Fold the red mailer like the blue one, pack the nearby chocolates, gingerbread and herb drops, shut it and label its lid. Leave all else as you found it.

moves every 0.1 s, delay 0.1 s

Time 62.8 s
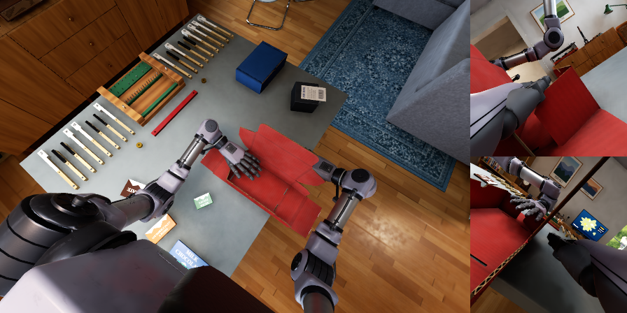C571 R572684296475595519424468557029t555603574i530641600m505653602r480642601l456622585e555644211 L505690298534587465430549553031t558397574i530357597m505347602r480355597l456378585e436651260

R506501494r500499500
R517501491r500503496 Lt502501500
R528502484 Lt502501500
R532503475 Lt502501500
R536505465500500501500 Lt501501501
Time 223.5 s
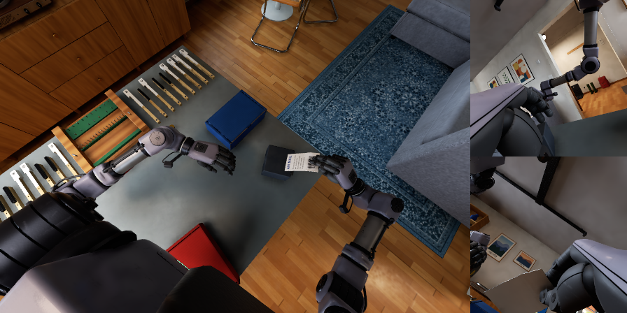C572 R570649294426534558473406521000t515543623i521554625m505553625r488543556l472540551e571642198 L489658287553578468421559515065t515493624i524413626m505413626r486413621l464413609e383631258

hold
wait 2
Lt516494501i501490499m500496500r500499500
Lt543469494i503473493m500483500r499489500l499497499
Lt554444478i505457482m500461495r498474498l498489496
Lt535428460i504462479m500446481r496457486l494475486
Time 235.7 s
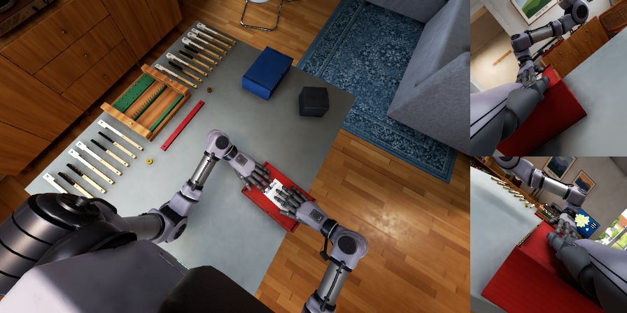C572 R559686253476594522429467563033t557604574i531646593m505657597r480648593l456622585e548649161 L514686287529594479426535557031t555396574i531355595m505345600r480354594l456377585e449652242

R522503479t499500500m500495506 Li500502502m500521519r500502503
R524503478i499496505r501496506 Li499504504r500502503
R523502479i500497503m500494507r501495506 Lm500521519r500502503
R521499481i500497503m500493508l500499501 L498506500i499504504m500522519r500502503
R517489483498500499500i499495505m500492509r501496505 L498499500i500502502r500502503
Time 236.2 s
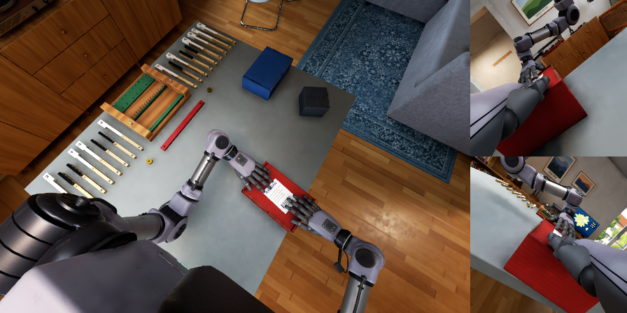C572 R570685245476595522429467563031t556604574i530644595m505656599r480646595l456622585e563641150 L514685287529593479426536557030t555396574i530357597m505346601r480355596l456378585e448652243

R516477485r501495506 L500491500i500502502r500502503
R518476483i500499501r500497503 L500484502i500501500
R523486479i500502498m500502498r500501499 L497480506i500499497r500500499
R528496476m500504496r500503497 L487480513m500513509r500499499
R531500474m500504496 L474480522i500496496
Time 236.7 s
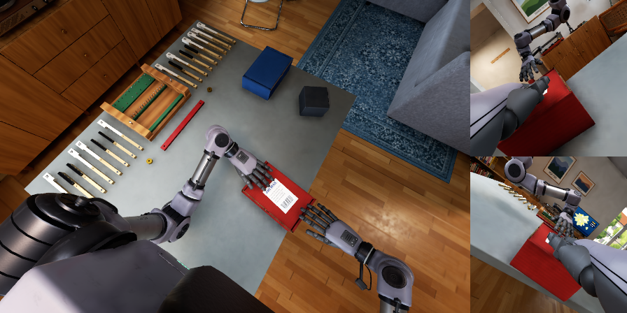C572 R581677235477595520429469563028t556604574i530642598m505651604r480644599l456622586e581624139 L513677289525595481425532557017t555396574i530361602m505367619r480356598l456378585e449652245

R525508480i500501499 L459481534m500490493
R515520487m500501499r500500499 L447482543i500497496m500484488r500500499
R506527494 L434482551i500496495m500486488r500499498
R502527497 L426482556i500498497m500490491r500500499
R501519499 L443486544i500497496m500493493
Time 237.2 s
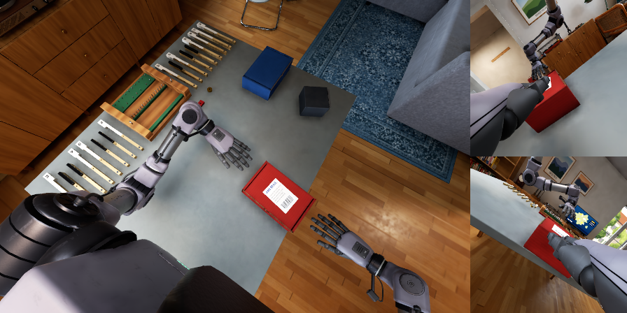C572 R589686228476595521429468563030t556604574i530643597m505654602r480645597l456622586e582623139 L484668311524595481424531558027t555396574i530358598m505351606r480355597l456378585e410642272

R501509500 L473493522
hold
hold
hold
L499500501
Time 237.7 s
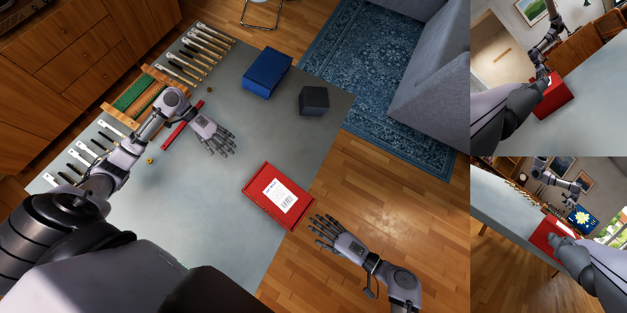C572 R589689228477595520429469563030t556604574i530643597m505654602r480645597l456622586e581625140 L477666316525595481424531558029t555396574i530358599m505347602r480355597l456378585e403636277

hold
R501500500 L499500501
hold
hold
hold
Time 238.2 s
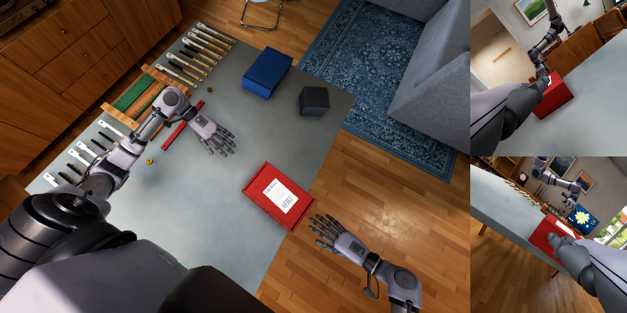C572 R589689228477595520429469563030t556604574i530643597m505654602r480645597l456622586e581625140 L477666317525595481424531558029t555396574i530358599m505347602r480355597l456378585e402636278

R496506505
R492511510
R488510513
R488506513
R487502513
